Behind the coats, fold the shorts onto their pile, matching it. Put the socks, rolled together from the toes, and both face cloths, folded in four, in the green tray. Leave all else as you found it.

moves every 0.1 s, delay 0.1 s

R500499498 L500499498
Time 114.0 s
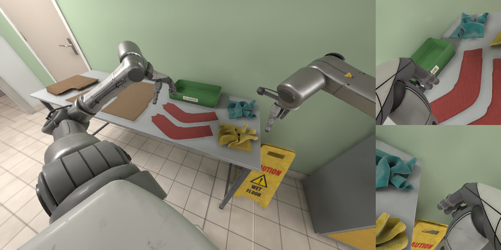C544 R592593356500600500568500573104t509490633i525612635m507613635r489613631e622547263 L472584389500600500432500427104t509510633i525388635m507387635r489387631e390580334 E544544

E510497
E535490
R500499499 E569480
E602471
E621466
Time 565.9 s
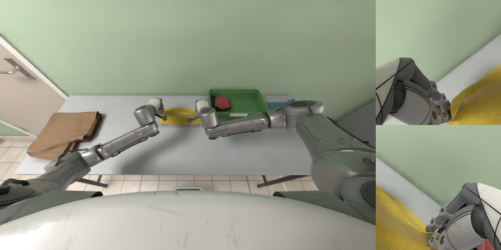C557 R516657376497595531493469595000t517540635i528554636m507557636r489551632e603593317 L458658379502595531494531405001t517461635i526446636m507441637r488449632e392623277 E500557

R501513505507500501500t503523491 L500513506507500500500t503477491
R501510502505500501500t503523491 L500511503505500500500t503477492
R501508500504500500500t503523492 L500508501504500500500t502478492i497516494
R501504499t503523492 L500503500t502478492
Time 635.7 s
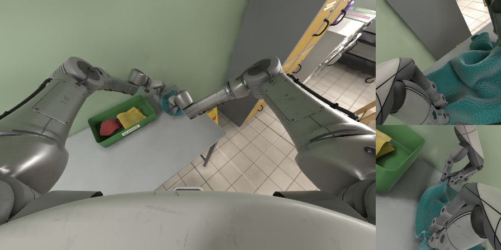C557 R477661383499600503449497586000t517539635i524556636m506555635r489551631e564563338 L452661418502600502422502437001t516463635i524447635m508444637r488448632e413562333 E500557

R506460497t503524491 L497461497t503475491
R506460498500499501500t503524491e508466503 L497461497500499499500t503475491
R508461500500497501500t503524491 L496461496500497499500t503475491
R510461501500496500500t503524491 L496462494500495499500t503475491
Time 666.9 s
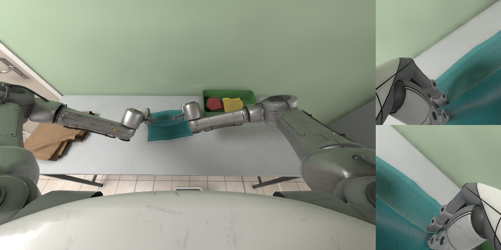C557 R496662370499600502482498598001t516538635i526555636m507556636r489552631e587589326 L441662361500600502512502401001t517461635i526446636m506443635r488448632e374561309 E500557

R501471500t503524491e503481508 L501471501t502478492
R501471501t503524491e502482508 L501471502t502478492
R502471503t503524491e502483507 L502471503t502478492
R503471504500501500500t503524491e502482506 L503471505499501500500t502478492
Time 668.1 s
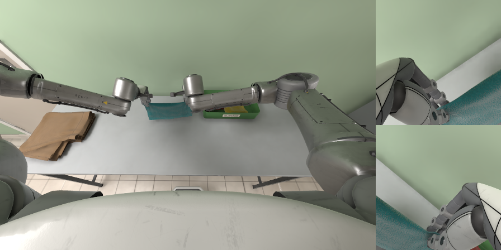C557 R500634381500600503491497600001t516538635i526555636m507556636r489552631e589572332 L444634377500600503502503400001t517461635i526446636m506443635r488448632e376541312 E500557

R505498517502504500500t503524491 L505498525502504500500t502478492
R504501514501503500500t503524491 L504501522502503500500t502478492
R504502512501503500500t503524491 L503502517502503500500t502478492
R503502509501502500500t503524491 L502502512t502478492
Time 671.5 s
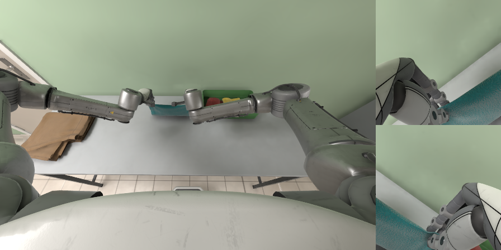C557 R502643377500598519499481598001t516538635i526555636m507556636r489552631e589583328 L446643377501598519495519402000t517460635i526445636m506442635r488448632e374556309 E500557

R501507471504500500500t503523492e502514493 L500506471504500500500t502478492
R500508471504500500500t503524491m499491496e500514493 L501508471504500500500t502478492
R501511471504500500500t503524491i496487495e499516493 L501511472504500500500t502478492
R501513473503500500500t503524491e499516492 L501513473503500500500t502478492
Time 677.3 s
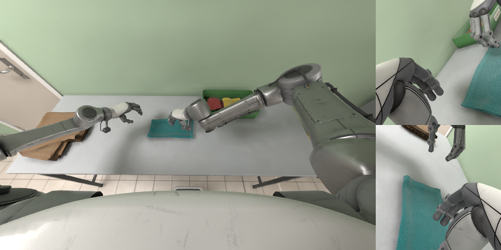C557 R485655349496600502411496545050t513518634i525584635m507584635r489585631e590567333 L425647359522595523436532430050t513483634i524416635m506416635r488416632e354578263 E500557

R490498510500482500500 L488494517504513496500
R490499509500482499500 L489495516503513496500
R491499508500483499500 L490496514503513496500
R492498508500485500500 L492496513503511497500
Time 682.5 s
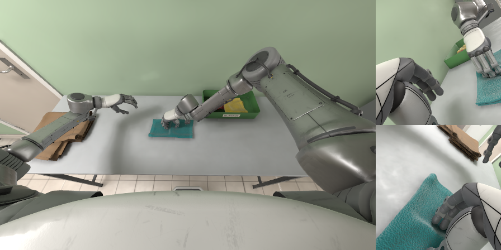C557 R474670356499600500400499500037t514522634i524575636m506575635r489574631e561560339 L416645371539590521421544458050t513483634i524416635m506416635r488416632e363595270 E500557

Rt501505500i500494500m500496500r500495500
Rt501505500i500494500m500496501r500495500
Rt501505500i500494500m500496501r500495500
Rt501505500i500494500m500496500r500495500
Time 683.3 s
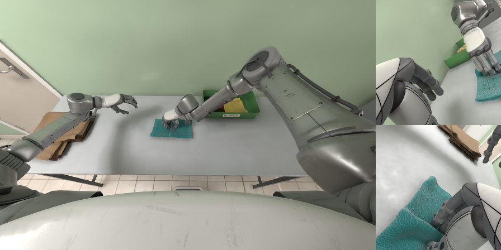C557 R474670356499600500400499500017t515530635i525562636m506564635r489561632e561560339 L416645371539590521421544458050t513483634i524416635m506416635r488416632e363595270 E500557

Rt501508499i500493499m500495500r500494500
Rt501503499m500495500r500494499
R502502499i500494499m500495500r500494499
Ri500499500m500495500
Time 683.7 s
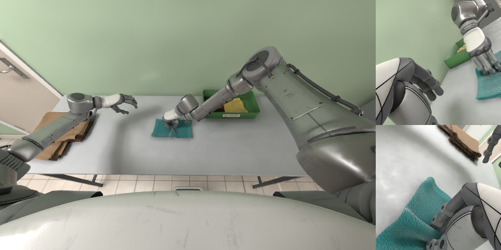C557 R474670356499600500400499500010t515531635i525556636m506558635r489554632e561560339 L416645371539590521421544458050t513483634i524416635m506416635r488416632e363595270 E500557

Rm500495500
R502503499m500494500
Rt501512497i499494498m500498498
Rt502520495i498490496m500496497
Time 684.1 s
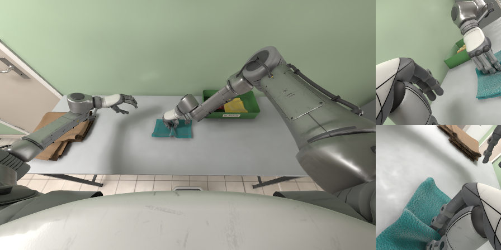C557 R474670356499600500400499500009t515530635i525555636m507555636r489552631e561560339 L416645371539590521421544458050t513483634i524416635m506416635r488416632e363595270 E500557

R502502499t503526492i497487495m499495496
Rt503525492
Rt503524492
R501503498t503524492
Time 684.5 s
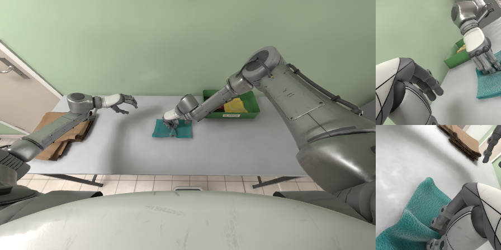C557 R475670356499600500400499500006t515532635i525553635m506555635r489552631e561560339 L416645371539590521421544458050t513483634i524416635m506416635r488416632e363595270 E500557

Rt503524492
R502502498t503525492m500493497
Rt503525492
Rt503525492
Rt503525492
R501503498t503525492
Rt503525492
Rt503525492
Rt503525492
R502502498t503525492
Rt503525492
Rt503525492
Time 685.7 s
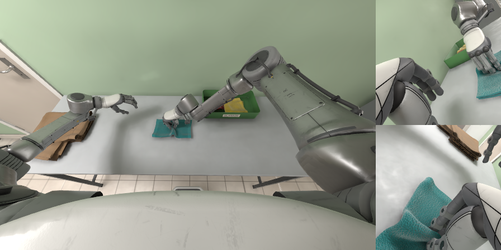C557 R475670356499600500400499500006t516532635i525553635m506555635r489552631e561560339 L416645371539590521421544458050t513483634i524416635m506416635r488416632e363595270 E500557

Rt503525492
R501503498t503525492
Rt503525492
R501502498t503525492
Rt503525492
Rt503525492
Rt503525492
Rt503525492
Rt503525492
R502500498t503525492
R502496498t503525492
R501490498t503525492
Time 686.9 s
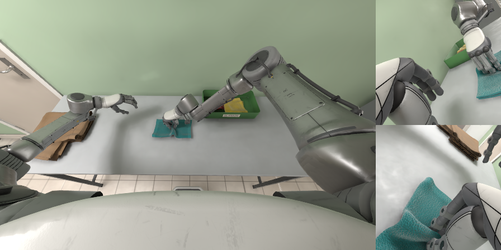C557 R475670356499600500400499500006t516532635i525553635m506555635r489552631e561559339 L416645371539590521421544458050t513483634i524416635m506416635r488416632e363595270 E500557

R501483499t503525492i496488495
R502476499t503525492
R502471499t503525492
R502468499t503525492
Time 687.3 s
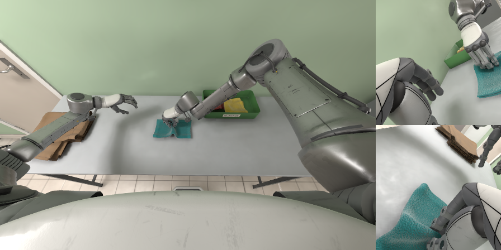C557 R475662356499600500400499500006t516533635i523554636m506555635r489552631e563551340 L416645371539590521421544458050t513483634i524416635m506416635r488416632e363595270 E500557

R502468499t503525492
R503468500499500500500t503525492i498487494
R503468501t503525492
R503467502t503524492
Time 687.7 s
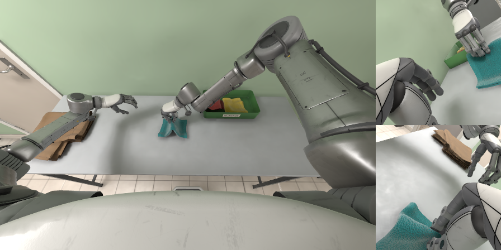C557 R475649356499600500400499500006t516533635i523554636m507556636r489552631e563538340 L416645371539590521421544458050t513483634i524416635m506416635r488416632e363595270 E500557

R503468502t503524492
R504468503t503524492
R505469504t503524492
R508470507t503524492
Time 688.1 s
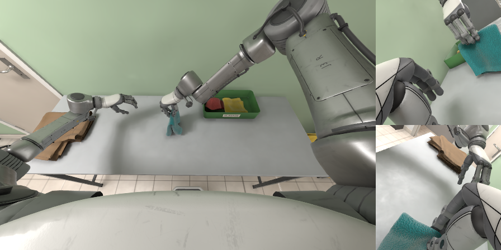C557 R477636358499600500400499500005t516534635i523555636m507556636r489552631e563525338 L416645371539590521421544458050t513483634i524416635m506416635r488416632e363595270 E500557

R511471509500500501500t503524492
R514473512t503524492
R516475514t503524492
R515478514t503524492
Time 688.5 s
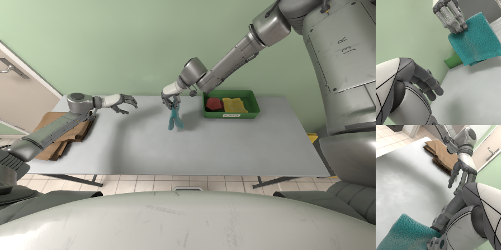C557 R481625363498600500400498500005t516534635i523555636m507556636r489552631e564514335 L416645371539590521421544458050t513483634i524416635m506416635r488416632e363595270 E500557

R513483512t503524492
R511487510t503524492
R510491508t503524492
R507494504t503524492
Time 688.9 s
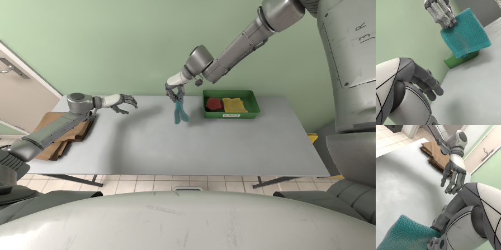C557 R486619368498600500400498500005t516534635i523555636m507556636r489552631e564509333 L416645371539590521421544458050t513483634i524416635m506416635r488416632e363595270 E500557

Rt503524492
Rt503524492
R501499499t503524492
Rt503524492
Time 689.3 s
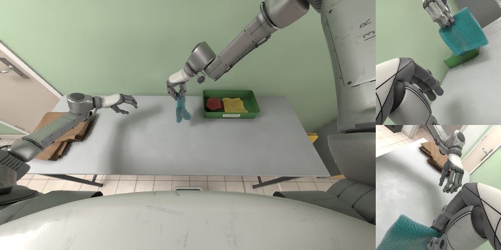C557 R487618369498600500400498500005t516534635i523555636m507556636r489552631e564508333 L416645371539590521421544458050t513483634i524416635m506416635r488416632e363595270 E500557

Rt503524492
Rt503524492
Rt503524492
Rt503524492
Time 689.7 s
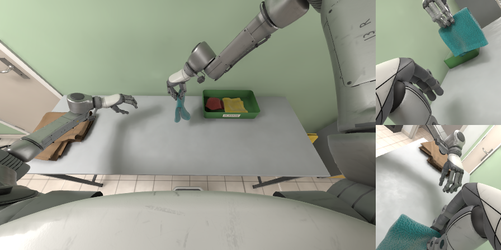C557 R487618369498600500400498500005t516534635i523555636m507556636r489552631e564508333 L416645371539590521421544458050t513483634i524416635m506416635r488416632e363595270 E500557

Rt503524492
Rt503524492
Rt503524492
Rt503524492
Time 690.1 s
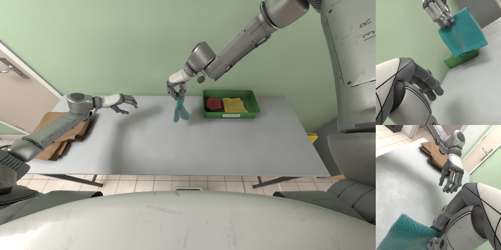C557 R487618369498600500400498500005t516534635i523555636m507556636r489552631e564508333 L416645371539590521421544458050t513483634i524416635m506416635r488416632e363595270 E500557

Rt503524492
Rt503524492
Rt503524492
Rt503524492
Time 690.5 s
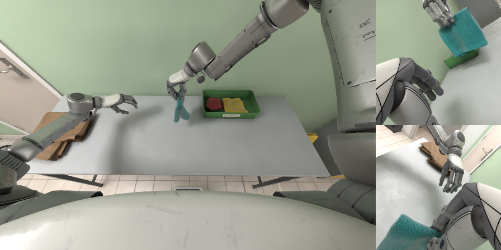C557 R487618369498600500400498500005t516534635i523555636m507556636r489552631e564508333 L416645371539590521421544458050t513483634i524416635m506416635r488416632e363595270 E500557

Rt503524492
Rt503524492
Rt503524492
Rt503524492
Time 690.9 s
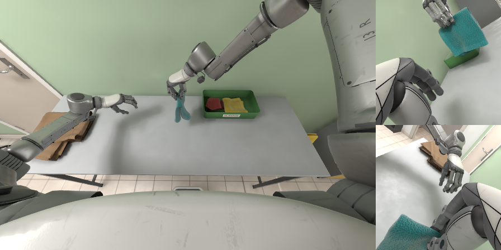C557 R487618369498600500400498500005t516534635i523555636m507556636r489552631e564508333 L416645371539590521421544458050t513483634i524416635m506416635r488416632e363595270 E500557

Rt503524492
Rt503524492
Rt503524492
Rt503524492
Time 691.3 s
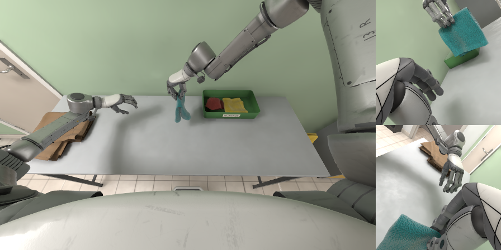C557 R487618369498600500400498500005t516534635i523555636m507556636r489552631e564508333 L416645371539590521421544458050t513483634i524416635m506416635r488416632e363595270 E500557

Rt503524492
Rt503524492
Rt503524492
Rt503524492
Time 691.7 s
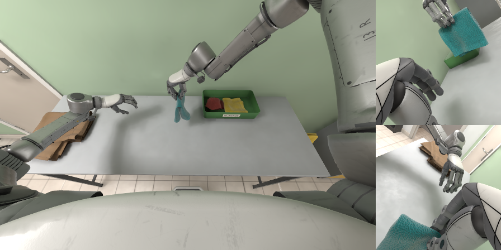C557 R487618369498600500400498500005t516534635i523555636m507556636r489552631e564508333 L416645371539590521421544458050t513483634i524416635m506416635r488416632e363595270 E500557

Rt503524492
Rt503524492
Rt503524492
Rt503524492
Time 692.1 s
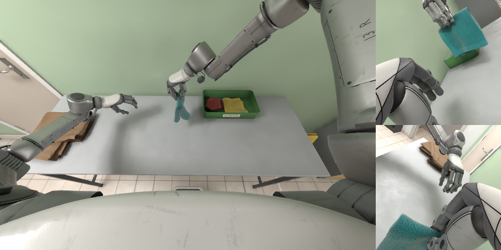C557 R487618369498600500400498500005t516534635i523555636m507556636r489552631e564508333 L416645371539590521421544458050t513483634i524416635m506416635r488416632e363595270 E500557

Rt503524492
Rt503524492
Rt503524492
Rt503524492
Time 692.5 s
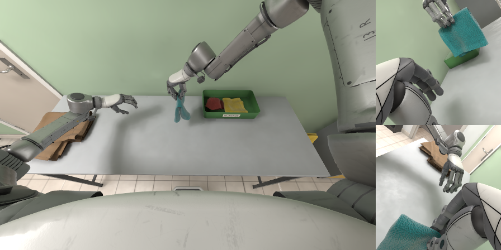C557 R487618369498600500400498500005t516534635i523555636m507556636r489552631e564508333 L416645371539590521421544458050t513483634i524416635m506416635r488416632e363595270 E500557

Rt503524492
Rt503524492
Rt503524492
Rt503524492
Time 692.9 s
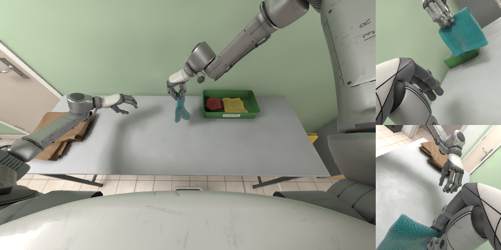C557 R487618369498600500400498500005t516534635i523555636m507556636r489552631e564508333 L416645371539590521421544458050t513483634i524416635m506416635r488416632e363595270 E500557

Rt503524492
Rt503524492 B500498500
Rt503524492 B501489500
Rt503524492 B502474500
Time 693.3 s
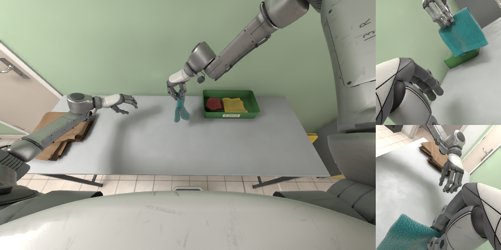C557 R487618369499600500400499500005t516534635i523555636m507556636r489552631e565508333 L417645371539590521421545458050t513483634i524416635m506416635r488416632e364595270 E500557

Rt503524492 B502459499
Rt503524492 B503448499
Rt503524492 B503441498
Rt503524492 B504438499
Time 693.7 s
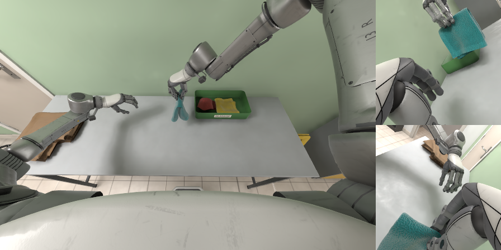C557 R488618369498600500400498500005t516534635i523555636m507556636r489552631e565508333 L417645371539590521421544458050t513483634i524416635m506416635r488416632e363595270 E500557

Rt503524492 B504441499
Rt503524492 B503449499
Rt503524492 B502461499
Rt503524492 B502474499
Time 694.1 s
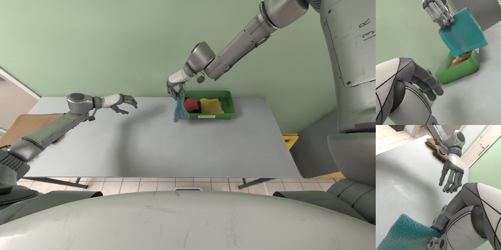C557 R486618369498600499400498500005t516534635i523555636m507556636r489552631e562508333 L416645370539590521421544458050t513483634i524416635m506416635r488416632e361595269 E500557

Rt503524492
Rt503524492
Rt503524492
Rt503524492
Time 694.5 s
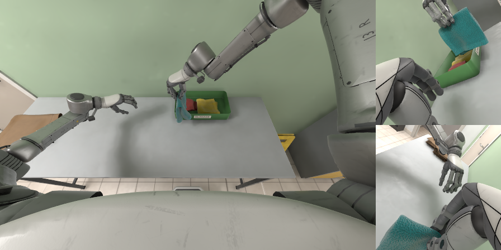C557 R487618369499600500400499500005t516534635i523555636m507556636r489552631e564508333 L416645371539590521421544458050t513483634i524416635m506416635r488416632e363595270 E500557

Rt503524492
Rt503524492
Rt503524492
Rt503524492
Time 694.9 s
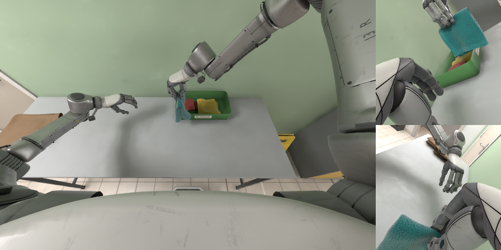C557 R487618369498600500400498500005t516534635i523555636m507556636r489552631e564508333 L416645371539590521421544458050t513483634i524416635m506416635r488416632e362595270 E500557

Rt503524492
Rt503524492
Rt503524492
Rt503524492
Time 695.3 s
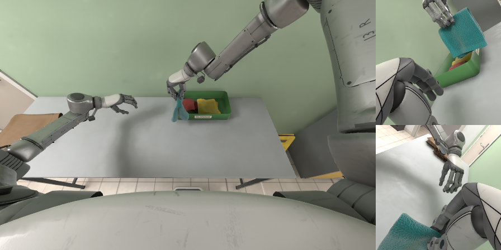C557 R487618369499600500400499500005t516534635i523555636m507556636r489552631e564508333 L416645371539590521421544458050t513483634i524416635m506416635r488416632e363595270 E500557

Rt503524492
Rt503524492
Rt503524492
Rt503524492
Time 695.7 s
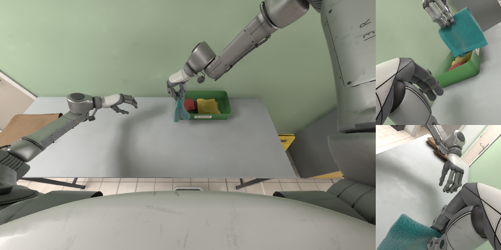C557 R487618369498600500400498500005t516534635i523555636m507556636r489552631e564508333 L416645371539590521421544458050t513483634i524416635m506416635r488416632e363595270 E500557

Rt503524492
R502499500t503524492
R503499503500500501500t503524492
R505498507500500503500t503524492
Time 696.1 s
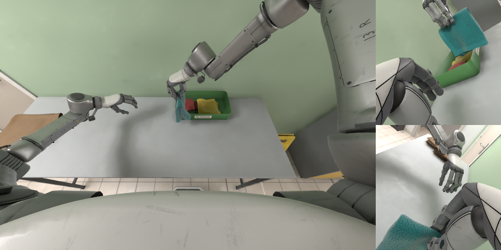C557 R487618370498600500400498500005t516534635i523555636m507556636r489552631e564508333 L416645371539590521421544458050t513483634i524416635m506416635r488416632e363595270 E500557

R508498511500500504500t503524492
R510498515500500505500t503524492
R513498519500500506500t503524492
R514498523501500507500t503524492
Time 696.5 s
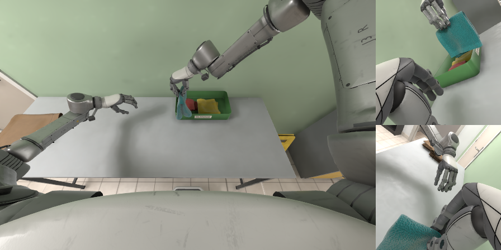C557 R489617375493600499400493500005t516534635i523555636m507556636r489552631e567511334 L416645371539590521421544458050t513483634i524416635m506416635r488416632e363595270 E500557

R515498524501500508500t503524492e517523505
R516499524500500509500t503524492m499492496e520530506
R517500524500500509500t503523492i499485494e522534505
R518501523500500510500t503523492e519534504
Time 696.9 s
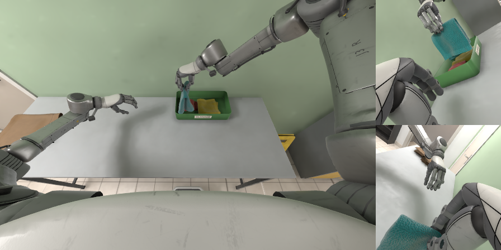C557 R495617386480598499402480499005t516534635i524555636m506556636r489552631e577522336 L416645371539590521421544458050t513483634i524416635m506416635r488416632e363595270 E500557

R518502522500501510500t502523492e515533503
R518504520500501511500t503523492m500491496e511533503
R518506517501500511500t503523492
R517508514501500511500t502523492
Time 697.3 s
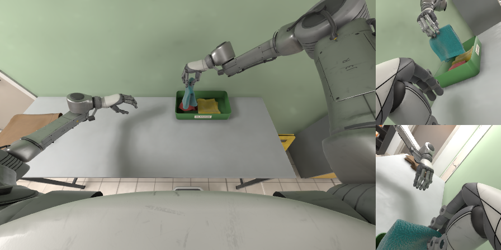C557 R502618395465594500406465500005t516535634i526555636m506557637r489552631e583534337 L416645371539590521421544458050t513483634i524416635m506416635r488416632e363595270 E500557

R514512509500500509500t502523492
R510514504500500507500t502523492
R505513500501500505500t502523492
R503509499t502523492
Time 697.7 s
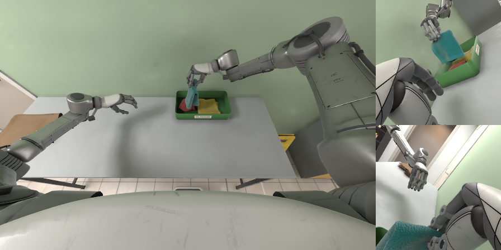C557 R505624398456590500410456499005t516535634i526555636m506557637r489552631e586545336 L416645370539590521421544458050t513483634i524416635m506416635r488416632e362595269 E500557

R502504498500500502500t502523492
Rt502523492
Rt502523492
Rt502523492
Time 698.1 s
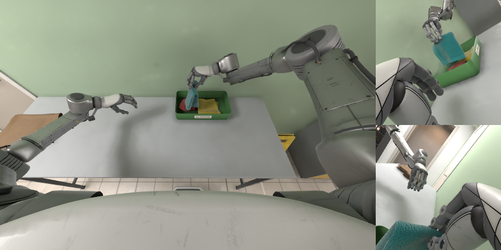C557 R506625398454589500411454500005t516535634i526555636m506557637r489552631e586547336 L416645371539590521421544458050t513483634i524416635m506416635r488416632e363595269 E500557

R501499499t502523492
Rt502523492
Rt502523492
Rt502523492
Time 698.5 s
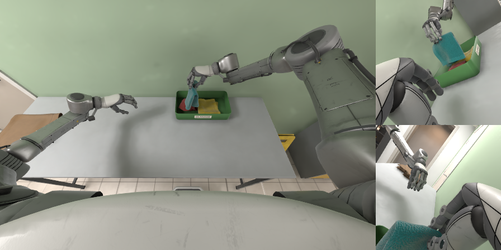C557 R506625399454589500411454500005t516535634i526555636m506557637r489552631e586547336 L416645371539590521421544458050t513483634i524416635m506416635r488416632e363595270 E500557

Rt502523492
Rt502523492
Rt502523492
Rt502523492
Rt502523492
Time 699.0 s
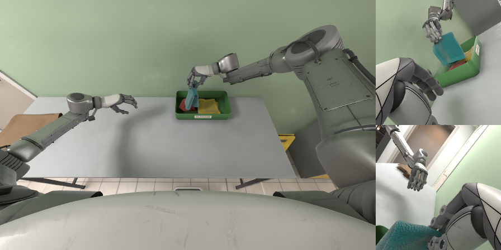C557 R506625398454589500411454500005t516535634i526555636m506557637r489552631e586547336 L416645371539590521421544458050t513483634i524416635m506416635r488416632e363595270 E500557

Rt502523492
Rt502523492
Rt502523492
Rt502523492
Rt502523492
R498500498t502523492
R495502498t502523492
R492506498t502523492
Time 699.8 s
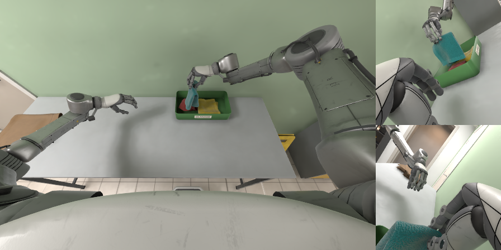C557 R505625398454589500411454500005t516535634i526555636m506557637r489552631e585547337 L416645371539590521421544458050t513483634i524416635m506416635r488416632e362595270 E500557

R493511499500500501500t502523492
R500516498500500502500t502523492
R508518498501500503500t502523492
R517514498t502523492
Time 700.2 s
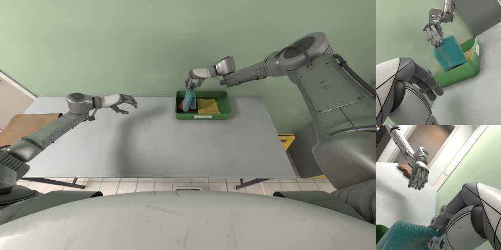C557 R503631398453588499412453500005t516535634i526555636m506557637r489552631e585554337 L416645371539590521421544458050t513483634i524416635m506416635r488416632e363595270 E500557

R523508498t502523493
R526505499t502523493
R525505499500500499500t502523493
R525505498t502523492
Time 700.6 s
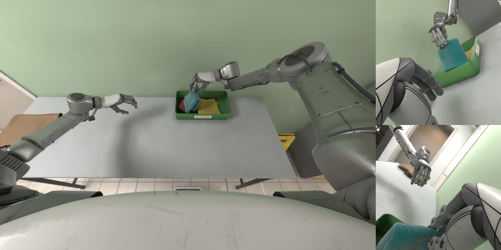C557 R512635399452588500412452499005t516535635i526555636m506557637r489552631e589556335 L416645371539590521421544458050t513483634i524416635m506416635r488416632e362595270 E500557

R525505498499500499500t502523492
R525506498500500498500t502523492e508509496
R524507499500500498500t502523492
R523509498500500498500t502523492
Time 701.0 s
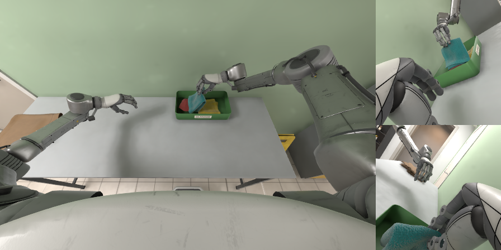C557 R522638398454589500411454499005t516535635i526555636m506557637r489552631e593558333 L416645371539590521421544458050t513483634i524416635m506416635r488416632e363595270 E500557

R523511498500500498500t502523492
R522512499500500498500t502523492
R521512499500500498500t502523492e502519496
R521514498500500498500t502523492
